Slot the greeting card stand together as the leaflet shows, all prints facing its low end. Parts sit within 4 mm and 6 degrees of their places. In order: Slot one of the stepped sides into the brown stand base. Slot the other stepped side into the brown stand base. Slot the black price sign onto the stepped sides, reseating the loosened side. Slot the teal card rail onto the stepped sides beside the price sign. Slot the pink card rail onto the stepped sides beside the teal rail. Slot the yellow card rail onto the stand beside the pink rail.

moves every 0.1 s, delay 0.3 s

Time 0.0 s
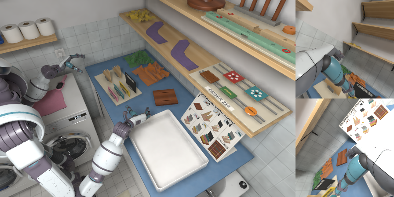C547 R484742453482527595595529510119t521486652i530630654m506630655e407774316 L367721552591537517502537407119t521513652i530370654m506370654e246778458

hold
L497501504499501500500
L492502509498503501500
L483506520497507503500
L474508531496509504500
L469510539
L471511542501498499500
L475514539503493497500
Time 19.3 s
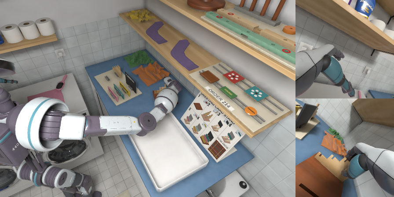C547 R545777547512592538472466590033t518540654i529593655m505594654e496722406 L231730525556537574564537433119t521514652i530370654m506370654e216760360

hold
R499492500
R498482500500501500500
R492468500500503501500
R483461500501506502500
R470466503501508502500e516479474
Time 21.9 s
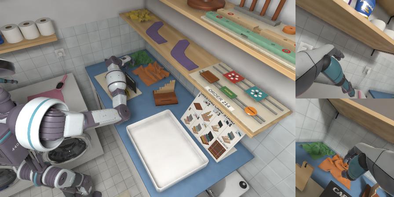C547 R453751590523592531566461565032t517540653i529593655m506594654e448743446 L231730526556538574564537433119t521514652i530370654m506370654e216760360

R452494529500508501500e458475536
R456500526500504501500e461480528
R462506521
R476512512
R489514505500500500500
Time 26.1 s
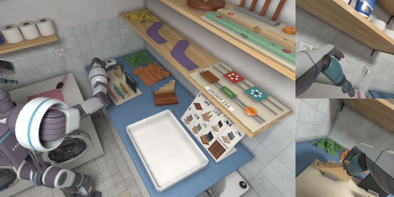C547 R422774607525593527578464552000t525568645i530586656m506587655e417738465 L231731525556538574564537433119t521514652i530370654m506370654e216760360

R500484500
R501491500
hold
hold
hold
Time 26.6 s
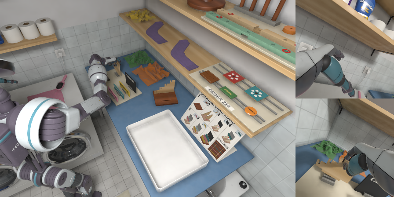C547 R422766607525593527578464552000t525568645i530587656m506585654e418736466 L231730525556537574564537433119t521514652i530370654m506370654e216760360

hold
R502492499500499500500
R508484498500498500500
R523479495499495501500
R538481489498493501500
R550484483497491501500e547504479
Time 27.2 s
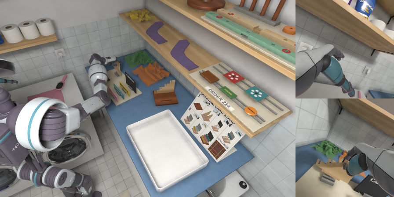C547 R422763607524593527577464552000t525568645i530587656m506585654e420736465 L231731526556537574564537433119t521514652i530370654m506370654e216760360

R552487478497490501500e550505475
R551489474497490501500e550505471
R549491472497489501500
R548491471497488501500
R547492469497488501500
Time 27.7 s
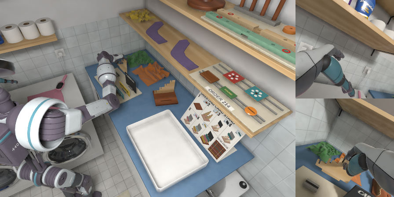C547 R444754599520594527569467564000t526568644i530587656m506585654e442738455 L231730525556537574564537433119t521514652i530370654m506370654e216760360

R547494467497488501500
R547494466497487501500e546496461
R546495465498487501500e545493459
R546496465498487501500e543491457
R545496464499486500500
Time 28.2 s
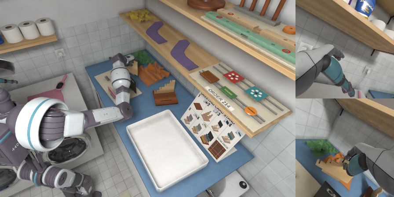C547 R468751584514596525554471579000t526568644i530587656m506585654e465739437 L231730525556537574564537433119t521514652i530370654m506370654e216760360

R545497463500486500500
R544499462500486501500
R545499462501486502500
R545501462501486502500
R545502462502487502500
